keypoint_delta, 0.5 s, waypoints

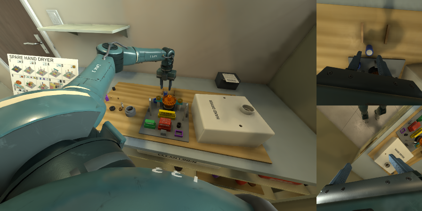R 347 49 92, 0 100 0, -74 0 67, 110. L 50 392 595, 1 100 0, 93 -1 -36, 44. Base. Head 42 43. Camera 483, 0 68 73, 100 0 0

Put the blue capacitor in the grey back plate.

R500500500 L501542500498500499498499500 B500500500 E500500
